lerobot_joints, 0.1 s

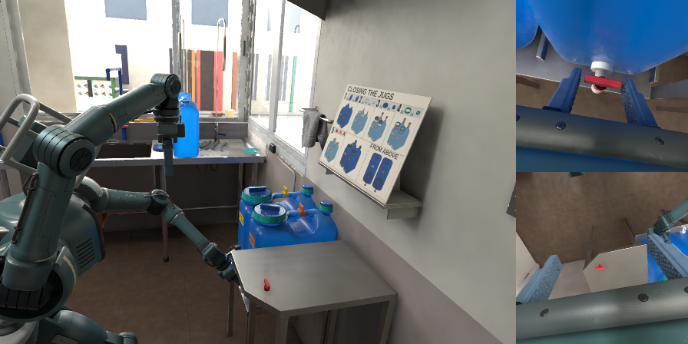R joints 162 2 -127 61 -16 109 -133, 352 -24 1197, 0 0 -100, 0 100 0, 110. L joints 72 33 -112 66 -142 31 76, 645 249 575, 64 0 -76, 0 -100 -1, 52. Torso joints 224. Base. Camera 344 -929 1482, 27 91 -32, 96 -26 6
{"right_j1.pos": 162.2, "right_j2.pos": 1.7, "right_j3.pos": -126.6, "right_j4.pos": 61.1, "right_j5.pos": -16.1, "right_j6.pos": 108.5, "right_j7.pos": -133.4, "right_grip.pos": 100, "left_j1.pos": 71.8, "left_j2.pos": 32.7, "left_j3.pos": -112.0, "left_j4.pos": 66.3, "left_j5.pos": -142.4, "left_j6.pos": 31.1, "left_j7.pos": 75.7, "left_grip.pos": 47, "t1.pos": 224.3, "forward.pos": 0.0, "left.pos": 0.0, "turn_left.pos": 0.0}

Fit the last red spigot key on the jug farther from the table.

{"right_j1.pos": 162.2, "right_j2.pos": 1.7, "right_j3.pos": -126.6, "right_j4.pos": 61.2, "right_j5.pos": -16.1, "right_j6.pos": 108.5, "right_j7.pos": -133.4, "right_grip.pos": 100, "left_j1.pos": 72.3, "left_j2.pos": 34.1, "left_j3.pos": -111.7, "left_j4.pos": 69.1, "left_j5.pos": -143.3, "left_j6.pos": 32.5, "left_j7.pos": 76.4, "left_grip.pos": 47, "t1.pos": 224.4, "forward.pos": 0.2, "left.pos": 0.1, "turn_left.pos": 0.0}
